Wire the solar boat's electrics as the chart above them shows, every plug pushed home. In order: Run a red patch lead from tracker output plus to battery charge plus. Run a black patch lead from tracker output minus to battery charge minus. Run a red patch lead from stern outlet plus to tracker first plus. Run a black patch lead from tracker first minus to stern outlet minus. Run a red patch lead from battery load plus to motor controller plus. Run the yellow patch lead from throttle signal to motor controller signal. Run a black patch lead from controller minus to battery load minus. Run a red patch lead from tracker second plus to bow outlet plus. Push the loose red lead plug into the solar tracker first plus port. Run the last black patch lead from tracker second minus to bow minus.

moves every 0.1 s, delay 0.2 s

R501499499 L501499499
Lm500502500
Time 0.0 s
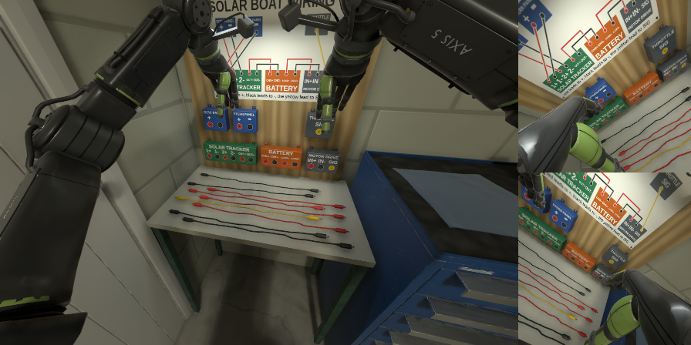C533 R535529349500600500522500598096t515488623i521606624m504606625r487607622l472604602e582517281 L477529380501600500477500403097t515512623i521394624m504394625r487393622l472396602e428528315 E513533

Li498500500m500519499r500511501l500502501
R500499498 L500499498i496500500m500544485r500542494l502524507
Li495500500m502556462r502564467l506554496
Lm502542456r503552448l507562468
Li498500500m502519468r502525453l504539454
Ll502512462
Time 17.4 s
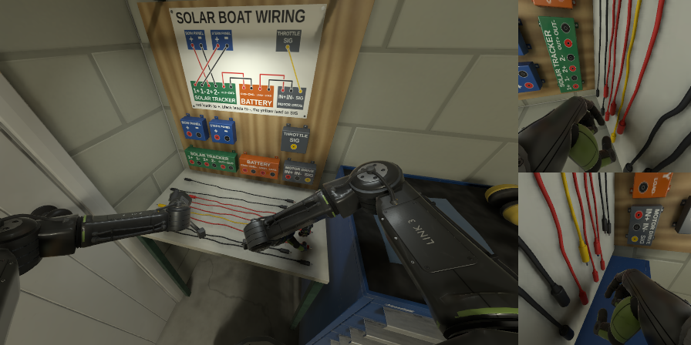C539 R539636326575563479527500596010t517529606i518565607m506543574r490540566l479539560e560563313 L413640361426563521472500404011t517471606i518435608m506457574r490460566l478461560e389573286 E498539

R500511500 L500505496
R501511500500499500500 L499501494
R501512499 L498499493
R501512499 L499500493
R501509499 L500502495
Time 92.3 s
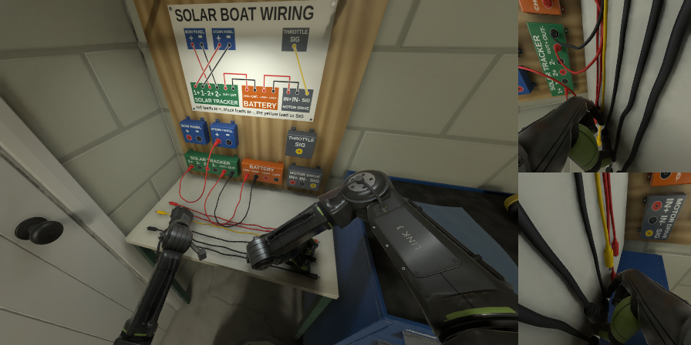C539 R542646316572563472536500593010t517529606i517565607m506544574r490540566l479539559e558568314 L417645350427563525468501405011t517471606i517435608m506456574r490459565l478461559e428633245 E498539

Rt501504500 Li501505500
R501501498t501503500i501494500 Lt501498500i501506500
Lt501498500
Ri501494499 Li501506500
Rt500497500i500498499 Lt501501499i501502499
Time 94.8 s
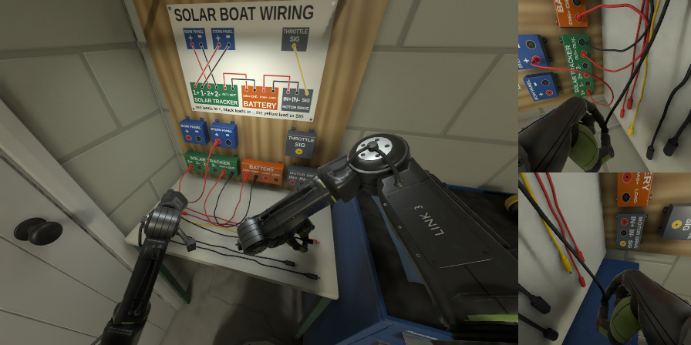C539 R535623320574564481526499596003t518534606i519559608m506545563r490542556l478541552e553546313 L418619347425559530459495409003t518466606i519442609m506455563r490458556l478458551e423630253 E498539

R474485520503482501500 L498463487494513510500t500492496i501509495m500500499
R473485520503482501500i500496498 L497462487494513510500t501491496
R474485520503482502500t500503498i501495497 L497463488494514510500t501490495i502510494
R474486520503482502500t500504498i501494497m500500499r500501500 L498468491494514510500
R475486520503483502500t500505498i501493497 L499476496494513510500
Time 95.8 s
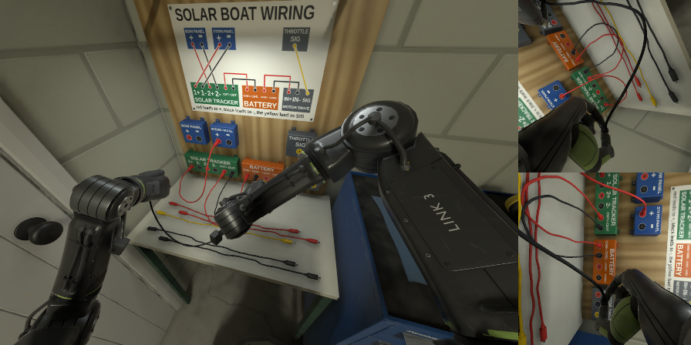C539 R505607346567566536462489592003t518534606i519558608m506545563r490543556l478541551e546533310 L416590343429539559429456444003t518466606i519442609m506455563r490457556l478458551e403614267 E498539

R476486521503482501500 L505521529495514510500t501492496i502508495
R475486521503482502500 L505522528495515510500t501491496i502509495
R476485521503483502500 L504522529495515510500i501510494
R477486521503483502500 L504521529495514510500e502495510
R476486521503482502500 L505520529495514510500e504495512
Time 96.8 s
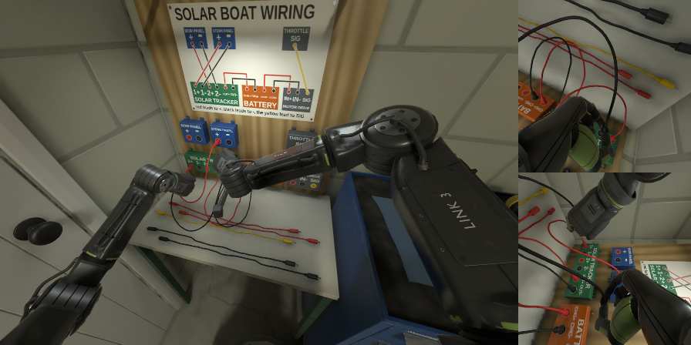C539 R475592371526561575414480546002t518534606i520558608m506545563r489543556l478542551e553535311 L421614376454531583437422495003t518466606i518442608m506455563r490457556l478458551e402607275 E498539

R486490525501487502500e495503501 L506514529496511508500
R494492527501492502500e494505501 L508509530497507505500
R502497526500496502500 L509504529499504502500
R505499522500498501500 L508500522500502501500
R505498515 L506498514
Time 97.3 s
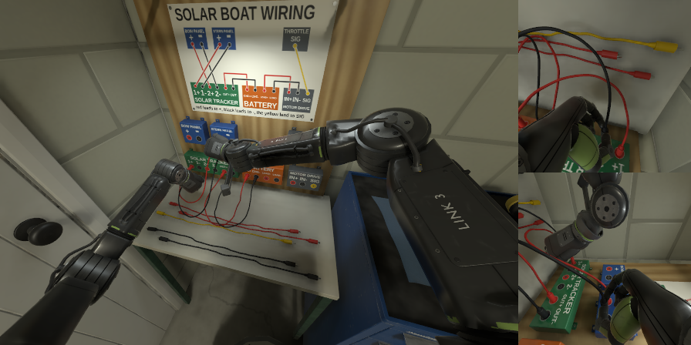C539 R465586385505559581405477522002t518534606i520558608m506545563r489543556l478542551e551536311 L424623394468532589451414513003t518466606i518442608m506455563r490457556l478458551e410601287 E498539

R503498506t500506498i500493496 L503497506t501492496i502508495
Rt500504499i499495497 Lt500495497i501506497
Ri500495497l500500501 L501498499t500496498i501505498
Rr500500501 Lm500500501r500500501l500500501
Rm500500501l501499501
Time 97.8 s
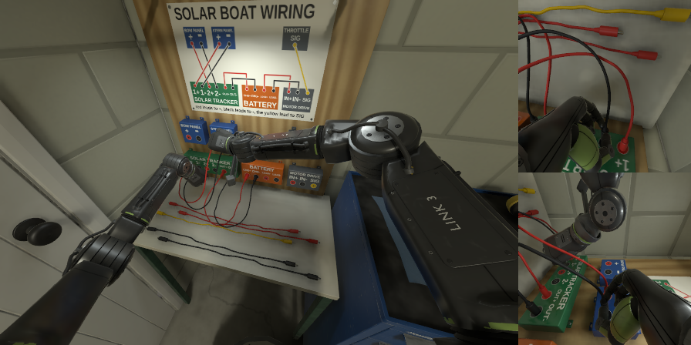C539 R466586392503559581405476520003t518533607i518558608m506545563r489543556l478542551e550537311 L426623401469532589452413514003t518466606i518442608m506455563r490457556l478458551e415597292 E498539

Li501505497
hold
hold
R503498502 L502499503
R505497505 L503499507
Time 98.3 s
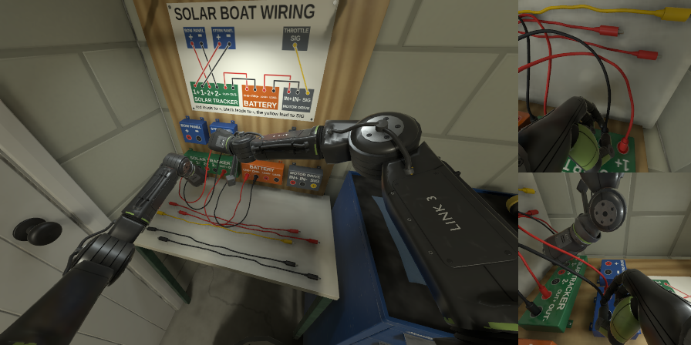C539 R466586392503559581405476520003t518533607i518558608m506545564r490543557l478541552e550538311 L426623401469532589452414514003t518466606i518442609m506455564r490457556l478458551e415597292 E498539

R505498506 L503499507
R503498504 L503500505
R501499502 L502500503
R500498502 L502499502
R500499501 L502499502
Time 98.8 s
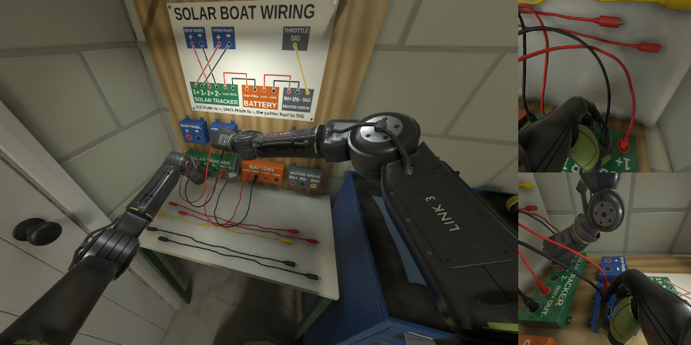C539 R467586395503559581405476521003t518533607i518558608m506545564r490543557l478541552e550538311 L426624405469532589452414514003t518466606i518442608m506455564r490457556l478458551e417595295 E498539

R501499501 L502499502t500495498
R503498502 L503498502t499494497i501506497
Lt499493497i501507497m500500499
Rt500505497 Lt500492496i502508496r500500499
Rt500506497i501494497m500500499r500500499 Lt500491496i502509496l501500499
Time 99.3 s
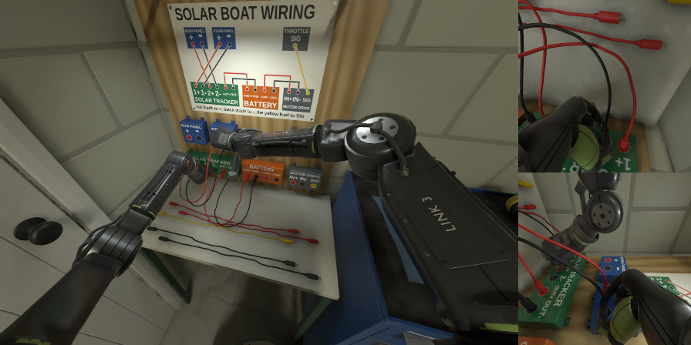C539 R467585396503559581405476520003t518533607i518558608m506545564r490543557l478541552e549538312 L427624406469532589452414514003t519466606i518442608m506455564r490457556l478458551e419594296 E498539

R502498500t500507497i501493497 Lt500490495i502510495
Rt501508496i502492496l500501499
R502499500t501509496
Rt501510495i502491495
hold
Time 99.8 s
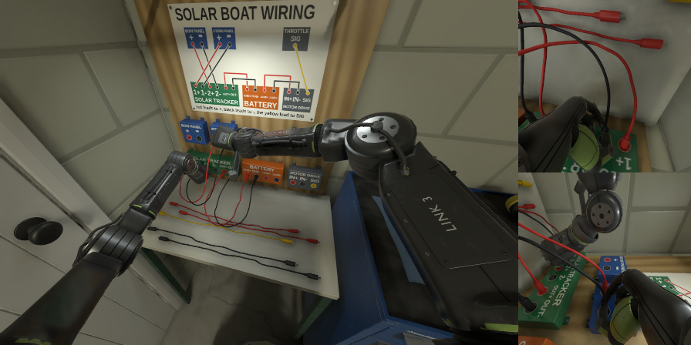C539 R467585397503559581405476520003t518533607i518558608m506545563r490543556l478541551e549538312 L427624406469532589452414514003t519466606i519442608m506455563r490457556l478458551e419594296 E498539

hold
hold
R502499500t501516492i502485491m500500501l501499501 L502498501t500484492i502515491m500500501r500500501l500500501
R503498501t503523486i504479485 L503498502t502477486i504521485
R504498503t503523485i504479484 L504497503t502477485i504522484
R505499505t503524484i505478484m500500499 L504497504r500499500
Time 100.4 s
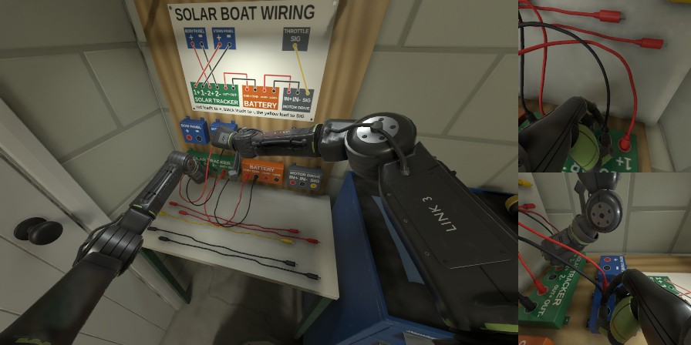C539 R467585397503559581405476520003t518534606i519558608m506545563r490543556l478542551e549538312 L427624406469532589452414514003t519466606i519442608m506455563r490457556l478458551e419594296 E498539

R507499507i505478484l500501500 L504497506t502476485m500500499l501500499
R508499509 L505497508
R508499511 L505497509
R509500513 L505497510
R509500513 L505497511
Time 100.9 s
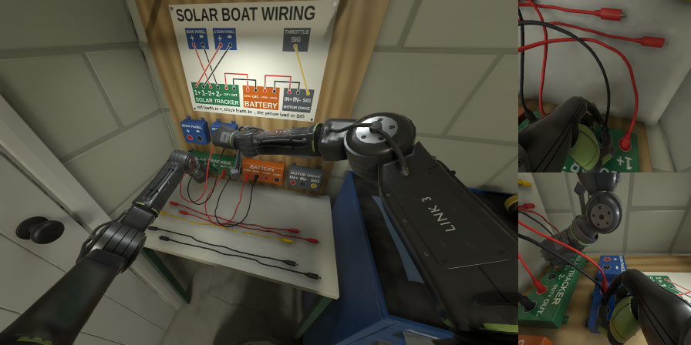C539 R468585399502559581405476520002t519534607i518558608m506545563r490543556l478542551e549538313 L428624408469533589452414514003t520466606i519442608m506455563r490457556l478458551e421593299 E498539

R509501513 L504497509
R508501511
hold
hold
hold
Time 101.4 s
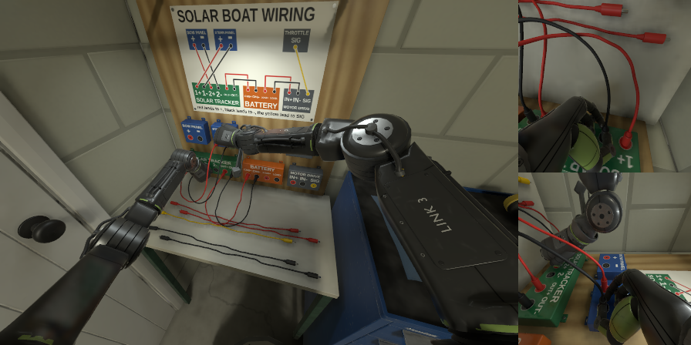C539 R469584401502559581405476519002t520534606i518558608m506545563r490543556l478542551e548538313 L428624410468533589452414515003t521466606i519442607m507455563r490457556l478458551e423591301 E498539

R504501503t500512494i503488493 L502497504t500487494i502512494
R500502497t500500501i500499500 L501497499t499500500i500501500
R499502496t500497500i498502500 L501496499t500502500i500498500
Rt500495500i494504499 L502496499t500504500i500496500
R500498497t500493500i497507499m500499503r500499502l500499501 L503497498t499506501i499493500m500501503r500501502l500501501
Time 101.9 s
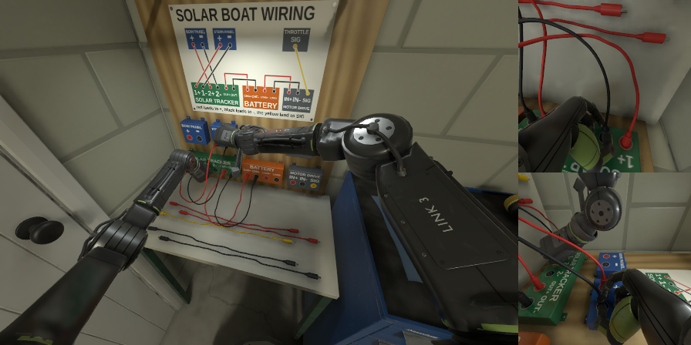C539 R468584400503558581405476520002t520534606i524558609m506545563r490543556l478542551e548538312 L428624408469532589452414514003t521467607i519442607m507455563r490457556l478458551e421592298 E498539

R500494496t499496500i498507499m500499507r500499504l501498505 L504497496t498504500m500501506r500503504l500502505
R501489494t498499500i499504500m500498507l500499503 L508494493t498501500m500500507r500501503l500501504
R502485492i500501500m500499507r500499506l501499505 L510492490t498499499m500500506r500503504l501502504
R500484485i500499500m500500505l501499504e508492498 L506489483m500500506r500502504l501501504
R498486477i500499500r500499505e510492498 L501488477l501501504
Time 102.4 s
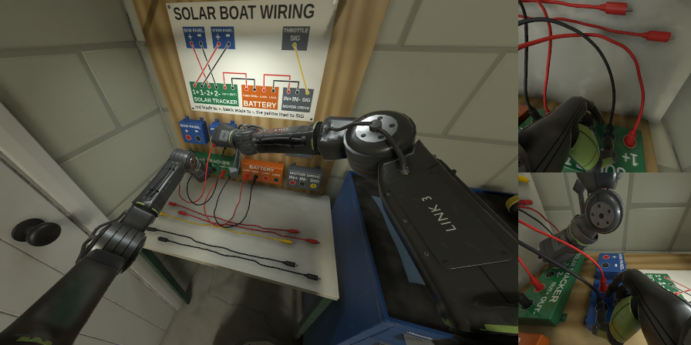C539 R468583398503559581405476520011t519528606i517566607m506543569r490542560l478540555e548536311 L430623407469532589452414514012t519472607i518435607m507456568r490459560l478460554e420593297 E498539

R499489475500501500500m500501502r500500502l500499502e508490497 L497489475501498499500r500500502
R502493478500503500500r500500502 L496490477501496498500r500500502
R508501479499507500500r500500501l500500501 L494492479502493495500l500500501
R515509479498511499500 L491494481504490492500r500499502
R520515481497513498500 L490497483505487491500
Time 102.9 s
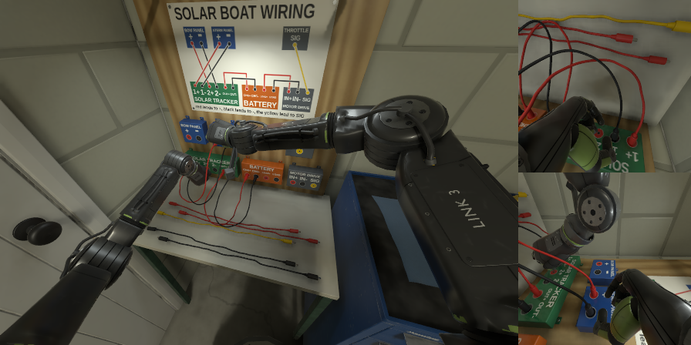C539 R467577388504558581406476522010t518529606i517565608m506544574r490541565l478539559e553531310 L430617396467532589450414512011t518471606i518435608m507456574r490461564l479461559e413598291 E498539

R522518482497514498500 L489497485506486490500
R523519483498515499500 L489497485506486490500
R523520483498516499500 L489498485506486490500e500514486
R523520483497515498500e501513504 L490498486506486490500
R523519483497515498500e502514504 L490498486506486489500
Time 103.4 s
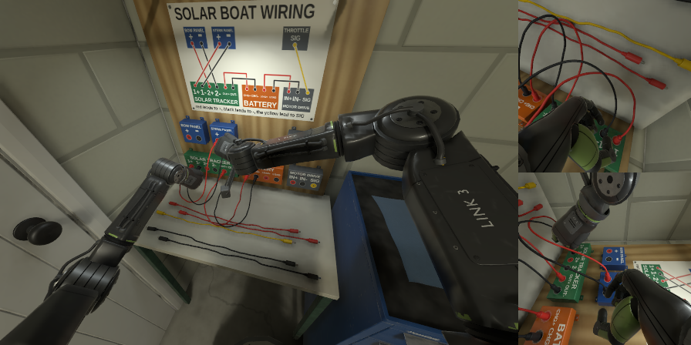C539 R478585378524562575414479546010t518529606i517565608m506544574r490541566l478539559e556531310 L424616387453531582435424491011t518471606i518435608m507456574r490460566l479461559e408605282 E498539

R524520483497516498500 L489497486505485490500
R524520484498516498500 L489497486505485490500
R523520484498515498500 L489498485506486490500
R523519484497515498500 L489497486506486490500
R523520483497516498500 L489497486506486490500
